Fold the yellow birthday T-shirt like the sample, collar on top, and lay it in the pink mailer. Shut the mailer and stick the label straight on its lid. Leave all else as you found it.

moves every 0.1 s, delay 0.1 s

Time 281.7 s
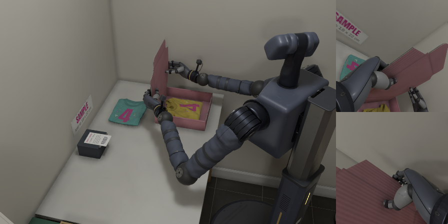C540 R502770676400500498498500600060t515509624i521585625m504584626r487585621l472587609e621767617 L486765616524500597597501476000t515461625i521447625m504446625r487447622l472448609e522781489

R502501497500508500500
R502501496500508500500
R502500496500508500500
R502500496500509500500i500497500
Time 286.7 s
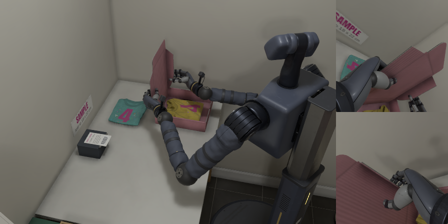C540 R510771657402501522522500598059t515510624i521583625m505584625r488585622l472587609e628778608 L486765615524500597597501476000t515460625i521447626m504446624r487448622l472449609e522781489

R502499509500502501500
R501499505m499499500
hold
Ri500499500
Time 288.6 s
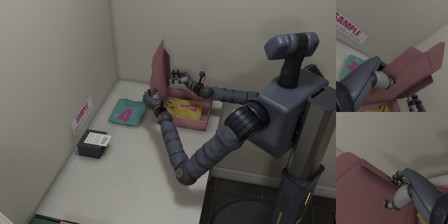C540 R507770653400500509509500600061t515510624i521584625m504587625r488584621l472587609e630777610 L486765615524500597597500476000t515460625i521446626m504446624r488448622l472449609e522781489

R495500497
Ri500499500 Li499507498l501500500
Ri500501500m500494499
Ri500503500
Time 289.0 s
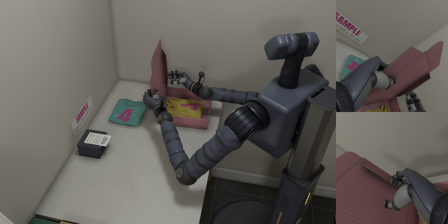C540 R506771652400501508508499600058t515510624i521581625m504585626r488585622l472587609e629777610 L486765615524500597597500476000t515460625i521446626m504446624r488448622l473450609e522781489

hold
Rm499496500
hold
hold
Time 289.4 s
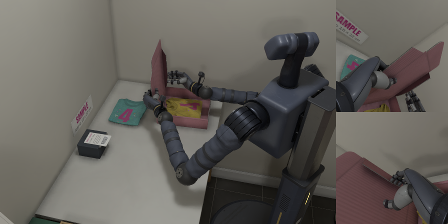C540 R506770652400500508508499600059t515510624i521584625m504583625r488585622l472587609e629777610 L486765615524500597597500476000t515460625i521446626m504446624r488448622l473450609e522781489

R502499501
R504499502500501500500m500497500
R507500505500503500500
R509500507500505500500m501498500
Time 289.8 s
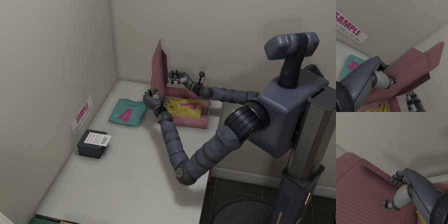C540 R507770652400501509509499600059t515510624i521584625m503583625r488585622l472587609e630778610 L486765616524500597597500476000t515460625i521446626m504446624r488448622l473450609e522781489

R510500510500506500500
R508500512500507501500
R505500513500507501500m500499499
R503500512500506500500
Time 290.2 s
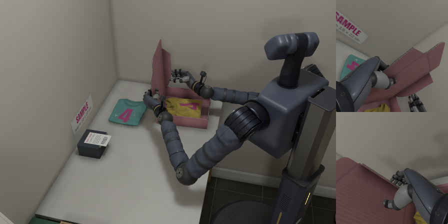C540 R511770657402500519519500598059t515510624i521584625m504583625r488585622l472587609e630778608 L486765616524500597597500476000t515460625i521447626m504446624r488448622l473450609e522781489

R501499510500504500500
R501499507500503500500
Rm501500500
hold
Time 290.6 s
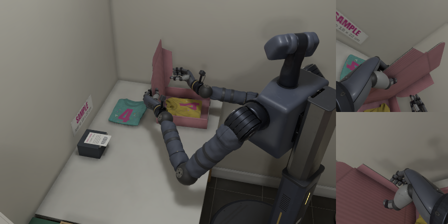C540 R512770661403500524524499597059t515510624i521584625m504583625r488585622l472587609e628778608 L486765616524500597597500476000t515461625i521447626m504446624r488448622l473450609e522781489

Rm500501500
hold
Rm500500501
Rm500500501
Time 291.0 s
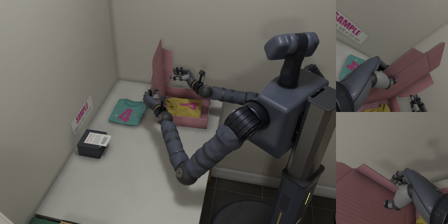C540 R512770661403500524524499597059t515510624i521584625m504584625r488585622l472587609e628778608 L486765616524500597597500476000t515461625i521447626m504446624r488448622l473450609e522781489

hold
hold
hold
R501499500501499500500t500507500i500493500r500494500l500494500
R503498499503497501500t500502500i500499500
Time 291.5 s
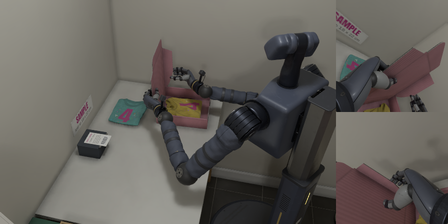C540 R512770661403500524524499597060t515510624i521584625m504585626r488585622l472587609e629778609 L486765616524500597597500476000t515461625i521447626m504446624r488448622l473450609e522781489

R507495498506494502500t500511499i500495500m500496499
R510493497509491502500t501523496i500490499m500492498
R511490495512489503500t502532493i499483498m500489498r500496500l500497500e521497513
R510488494513488503500t502528492i499483497m500488498r500493500l500494500
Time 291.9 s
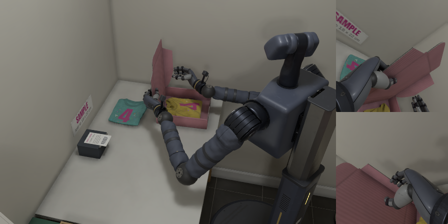C540 R515767660401495514514489598034t516528622i521574625m504579624r488579622l472581609e636778612 L486765616524500597597500476000t515461625i521447626m504446624r488448622l473450609e522781489

R507487493513488503500t499488503i500501501m500497501r500494500l500496500
R504487492514488502500t498483505i501505501l500497500
R502486491514488501500t498479506i501508502m500501502
R501484490514488500500
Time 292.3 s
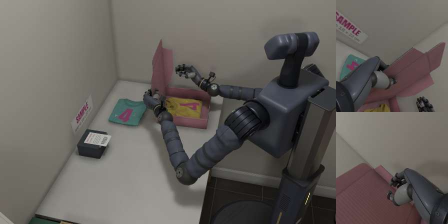C540 R517762656401491494497469595029t515528623i521570625m504574625r488573622l472575609e642774618 L486765616524500597597500476000t515461625i521447626m504446624r488448622l473450609e522781489

R500484489514487499500t500495501
R500483489514487499500
R500482489514488498500
R500481488514489496500
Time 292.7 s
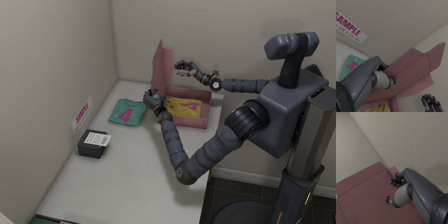C540 R517755650403496475480450584036t515522625i521572625m504573626r488573622l472575609e645763629 L486765616524500597597500476000t515461625i521447626m504446624r488448622l473450609e522781489

R499480487514490495500
R499480487514490495500
R498479488514490494500
R498478490515491493500
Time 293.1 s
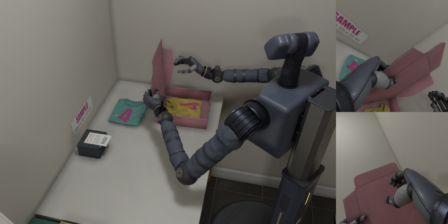C540 R517747644409510461464436568036t515521625i521572625m504573626r488573622l472575609e646750637 L486765616524500597597500476000t515461625i521447626m504446624r488448622l473450609e522781489

R498478490515492492500 Lt500490497i500507497r500502499l499500500
R498478490515493491500
R498477491515493491500
R498478493514494490500
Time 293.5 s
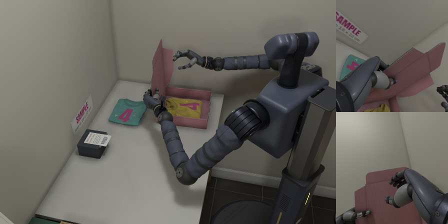C540 R516738640416531455448428547036t515521625i521572625m504573626r488573622l472575609e646732644 L486765616524500597597500476000t515461625i521447626m504446624r487448622l472449609e522781489

R498479494514496489500
R498479495514498489500
R498480496514500488500
R498481496514500488500
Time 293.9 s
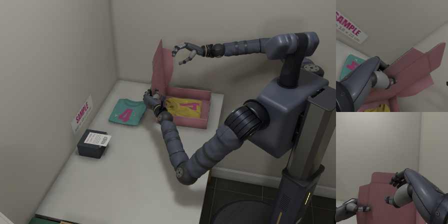C540 R516730638425553460435430529036t515521625i521572625m504573626r488573622l472575609e645709646 L486765616524500597597500476000t515461625i521447626m504446624r487448622l472449609e522781489

R498481496515500488500
R498482497515501487500
R497482497513503487500
R496483498512505488500
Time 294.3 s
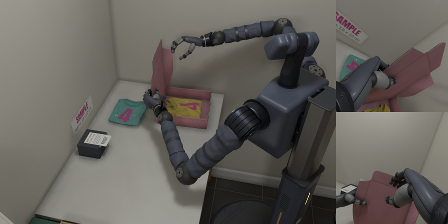C540 R515723637437573475423439516036t515521625i521572625m504573626r488573622l472575609e640683639 L486765616524500597597500476000t515461625i521447626m504446624r487448622l472449609e522781489

R496484498513507488500
R496486499512507488500
R496488499510506491500
R496491500508505493500
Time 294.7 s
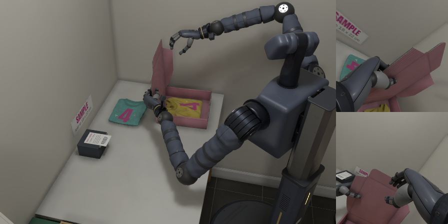C540 R514717637449586494414450514036t515521625i521572625m504573626r488573622l472575609e632661623 L486765616524500597597500476000t515461625i521447626m504446624r487448622l472449609e522781489

R496494501507505493500e485479473
R495493501505504494500e487488480
R491493501503502495500e488497490
R489495503501501495500e487502495
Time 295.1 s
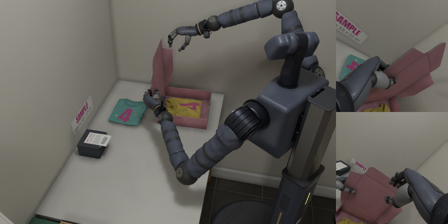C540 R512714638457590505411457515036t515521625i521572625m504573626r488573622l472575609e626655615 L486765616524500597597500476000t515461625i521447626m504446624r487448622l472449609e522781489

R487497505500501494500e484504495
R487497504500501495500e482504492
R487496502500501495500e482504492
R484496503500500494500
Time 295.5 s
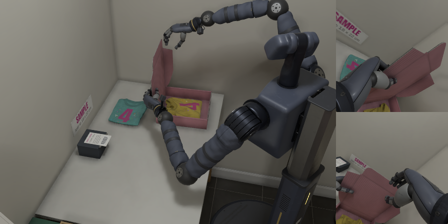C540 R507713640465593506408464516036t515521625i521572625m504573626r488573622l472575609e619657612 L486765616524500597597500476000t515461625i521447626m504446624r487448622l472449609e522781489

R473494506499500493500e468520496
R467495508499500493500e461531498
R473497507499500495500e468529498
R485498504499500497500e480520498
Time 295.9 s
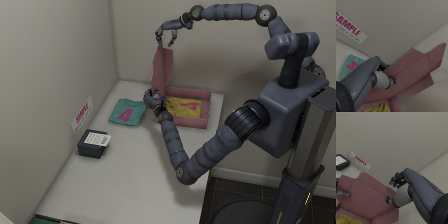C540 R496711642475597505405475516036t515521625i521572625m504573626r488573622l472575609e604668610 L486765616524500597597500476000t515461625i521447626m504446624r487448622l472449609e522781489

R495497502e492510498
Re499503499
hold
hold
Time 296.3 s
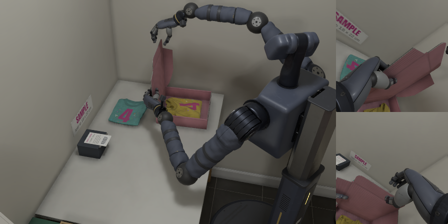C540 R493710643477597504404476516036t515521625i521572625m504573626r488573622l472575609e602671610 L486765616524500597597500476000t515461625i521447626m504446624r487448622l472449609e522781489

hold
R499503499
R497507498501501500500
R495514495e499504502
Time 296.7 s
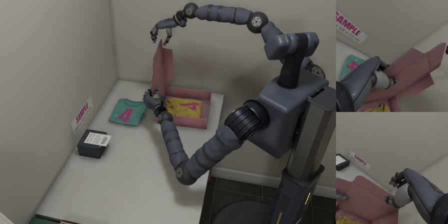C540 R493711643476597504404476517036t515521625i521572625m504573626r488573622l472575609e601671610 L486765616524500597597500476000t515461625i521447626m504446624r487448622l472449609e522781489

R495520493500502501500e502504506
R499525492500502503500e508500509
R504525491501501506500e512494508
R508517493502500509500e515489505
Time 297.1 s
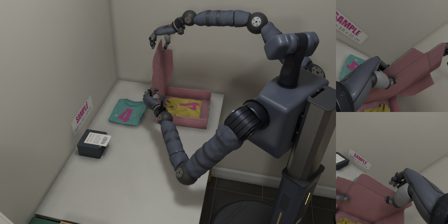C540 R491721640474596506406473519036t515521625i521572625m504573626r488573622l472575609e604671613 L486765616524500597597500476000t515461625i521447626m504446624r487448622l472449609e522781489

R510507496502500510500e516487504
R510502497502500511500e516488504
R510502498502499511500e515491505
R511503499502500511500r500500499
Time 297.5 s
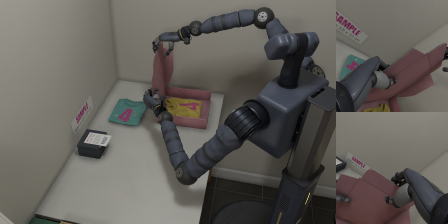C540 R495724638459591509411458517036t515521625i521572626m504573626r488573622l472575609e611666615 L486765616524500597597500476000t515461625i521447626m504446624r487448622l472449609e522781489

R510504498502500511500
R509505498502500511500r500499499
R509507498502500512500 Li499504498l499501500
R509508498502500512500e515516523
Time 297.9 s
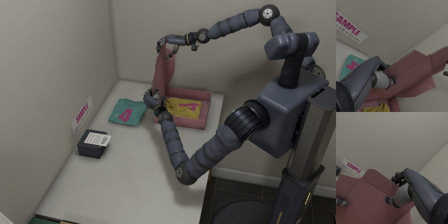C540 R498725637444582512420442516037t515521625i521573626m504573626r488574621l472575609e617667620 L486765616524500597597501476000t515462625i521449625m504447624r487448622l472448609e522781489

R508510498502500511500e516523527 Li500503499
R508512499502500511500e514529527 Ll500502499
R507513499502499511500l501497500e514533526
R506514498501499511500i499498500e513538525 Li500501500l501503499
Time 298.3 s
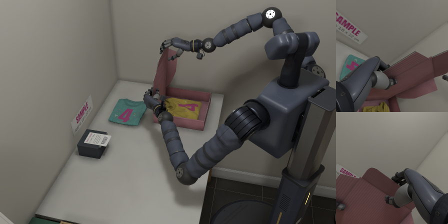C540 R502728636430570515431428513037t515521625i521574626m504573626r488573621l472577609e623678631 L486765616524500597597501476001t514464626i521450625m504447624r487448622l471448610e522781489

R506514498501500511500r500500501l501496500e512541523 Lt501486496
R505515499502500511500i500496499e511545521 Lt502485495i499502499l502503499
R504516500502499511500l500496500e511547518
R503519500501499511500i500495499e506548513
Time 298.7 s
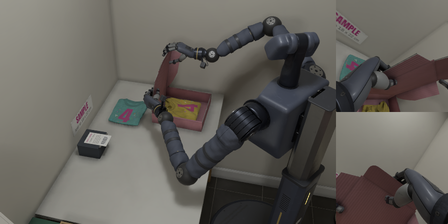C540 R504731636419556517445417510037t515521625i521574625m504573626r488573622l473576609e628695640 L486765616524500597597501476001t513466626i521452624m504447624r487448622l471446610e522781489

R502521501501500511500e502543508 Ll502504499
R500523501501500511500i500496500 Ll502504499
R499527502501500511500l499496500
R497531503501499511500l499495500
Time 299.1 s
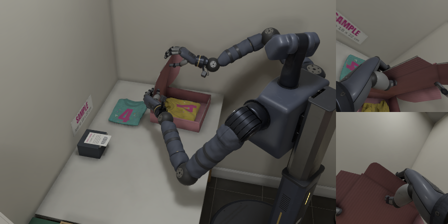C540 R505735635411540519460409507037t515521625i521573625m504573626r488573622l473576609e629710642 L486765615524500597597501476001t512466626i520452624m504447624r487447622l471444611e522781489

R494531503501499511500 Li500502499
R492528502500499509500m500498499 Lt503486496
R491529502499499507500i499491499m500496499r500497499
R490528502499499503500i499489499m500493499e486519492 Li500504499
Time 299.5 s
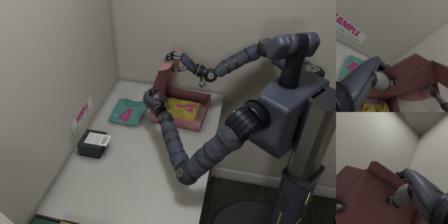C540 R504740636405522520478403503042t515521625i521579626m504578626r487577622l472576609e624722640 L486765616524500597597502476000t512463625i521450624m504447624r487446623l471444611e522781489

R490527502498499500500i500486498m500491498r500493499l500494501e488513493 Lr501505498
R492526502i500484498m500488498r500491498l500493501
Ri500482498m500486497r501489498l500492500
Ri500480497m500484497r501488498
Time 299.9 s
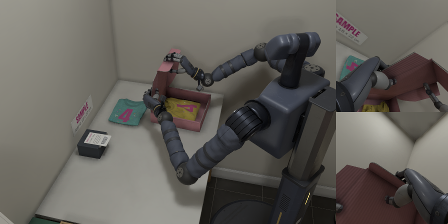C540 R503742636403515521485401502045t515521625i521581626m504581626r487580622l472576609e622724639 L486765616524500597597502476000t513462625i521449625m504446624r487445623l470443611e522781489

Ri499479497m500483497r501487498l500494500
Ri499478496m501482496r501486498
Ri499477496m501481496r501485498
R493523502i500477495m501480495r501485497l500498500
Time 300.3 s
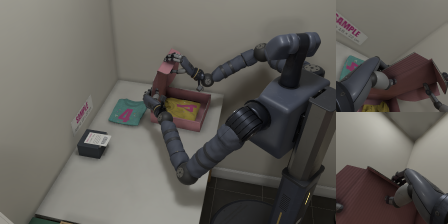C540 R503741636403515520485401502043t515521625i521578626m504579626r487577622l472572609e622724639 L486765615524500597597502476000t513462625i521450625m504446624r487445623l470443611e522781489

Ri500477495m500480495r501485497
Ri499477494m500480494l499500500 Lt502489497i499506497l503506498
R494521501i499477494m500480494r501486497l500501500
R496512501i499476494m501479494l500503500
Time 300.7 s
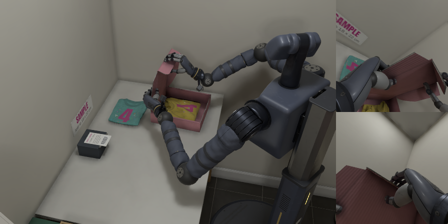C540 R503741636403515520485401502039t515521625i521575625m504576626r488574622l472571609e622724639 L486765615524500597597502476000t513463625i521450625m504446624r487445623l470443611e522781489

R498505501498500494500m501480494r501487497l500504500
R500501500498501495500l500503500
R501502499498502496500i499485496m500488496r500495499 Lr501505498
R500505500i500490497m500493497r500499500 Li500503499
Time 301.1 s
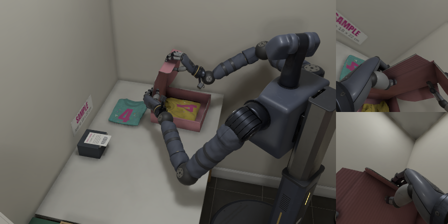C540 R504737636404518521482402503027t515521625i521563623m504563623r488563619l472574609e625721640 L486765615524500597597501476001t512465626i520452624m504447624r487447622l471444611e522781489

Ri500493498m500496498 Lt502485496
Ri500496499m501499499r499502501
Ri500498500m501501500r499506502
R499507501i500499500m501502500r499507502
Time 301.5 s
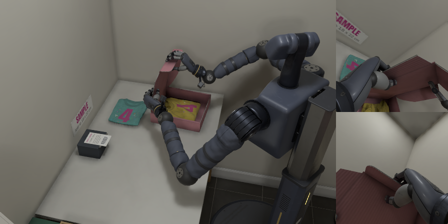C540 R504737636404519522482402504027t515521625i521563624m504564623r488564620l472575609e625721640 L486765615524500597597501476001t512465626i520452624m504447624r487447622l471444611e522781489

R499506501500500498500i499499500m500502500r500508501
Ri499499500m500502500
Ri499499500m499501501
Ri500499500m499501501
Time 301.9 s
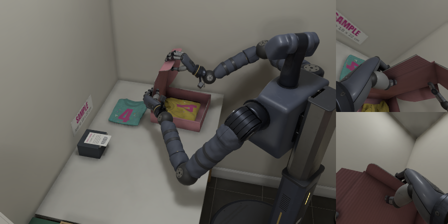C540 R504738636405520522481402504032t515521625i521568625m505569624r487573622l472575609e625721640 L486765616524500597597501476000t512465626i520452624m504447624r487447622l471444611e522781489

Ri500499499m500501500
Rm500501500 Lt502486496
Ri500498499
hold
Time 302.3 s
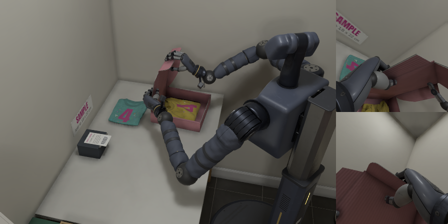C540 R504738636405520522480402504035t515521625i521571625m504572625r487573622l472575609e625721640 L486765616524500597597501476000t512465626i520452624m504447624r487447622l471444611e522781489

Rt500497500i500501500m500503500r500503500l500503500
R499501500i500502500m500504500l500504500e499496500
R500498500500500499500i500502500m500504500 Le497498499
R500493500499500498500i500501500m500502500l500502499
R501490502499501497500 Li500504498l502504499
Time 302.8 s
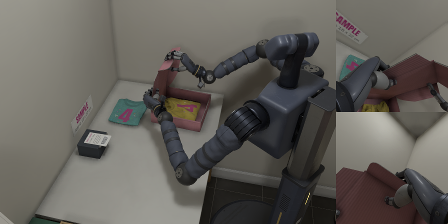C540 R504738636405521522479402504042t515518625i521574625m504576625r487576622l472579609e626719641 L486765616524500597597501476000t513464626i520451624m504447624r487447622l471445610e521780489

R503489502499502496500i500501500l500499500 Lt501487496i500505498
R504489503499502496500m500499500
R505492504499502496500
R507494506499502496500
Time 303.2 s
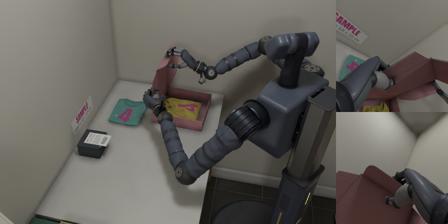C540 R505733637407527524474404506042t515518625i521575625m504576625r487576622l473578609e629715642 L486765616524500597597501476000t513463625i521450625m504447624r487447622l472446610e522780489

R508496508499503495500
R509497509499503495500
R509498508499502496500
R508498508498502496500e509489502
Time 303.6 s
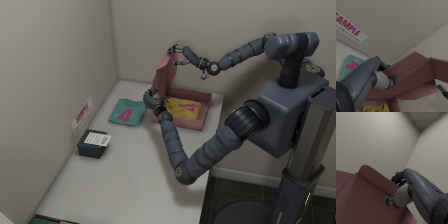C540 R509732640410534527467406509042t515518625i521575625m504575625r487576622l473578609e633711643 L486765616524500597597501476000t513463625i521450625m504447624r487447622l472446610e522780489

R507498508498502496500
R507499506499501496500
R505499504499501497500
R503500503
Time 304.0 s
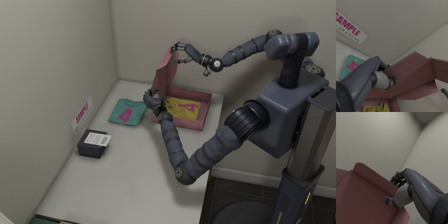C540 R512731643413539528462408512042t515518625i521575625m504575625r487576622l473578609e636708644 L486765616524500597597501476000t513463625i521450625m504447624r487447622l472446610e522780489

R501500502
hold
R500500501
hold
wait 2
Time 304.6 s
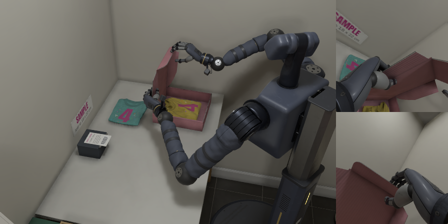C540 R513731644413540529462408512042t515518625i521575625m504575625r487576622l473578609e637707644 L486765616524500597597501476000t513463625i521450625m504447624r487447622l472446610e522780489

R499500500500500499500 Lt499488496i499506497l501502499
hold
R497499501500499498500
R496498501499499498500
R495498501499499497500
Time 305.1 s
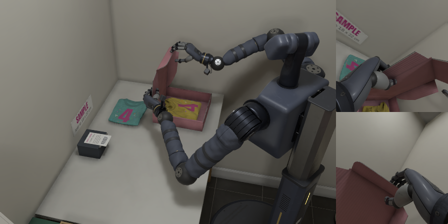C540 R512731644414542528460409512042t515518625i521575625m504575625r487576622l473578609e637706644 L486765616524500597597501476000t513463625i521450624m504447624r487448622l471446610e522780489

R494498502499499497500
R494498502499499497500
R495498501499498497500
R495498501499498497500
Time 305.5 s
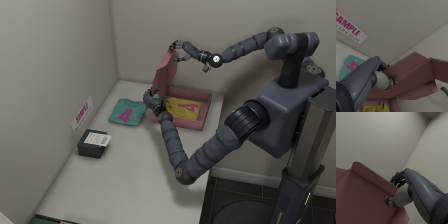C540 R509730645415546526456411513042t515518625i521575625m504575625r487576622l473578609e635704643 L486765616524500597597501476000t513463625i521450624m504447624r487448622l471446610e522780489

R495498502499499497500
hold
R498499501500500499500
hold
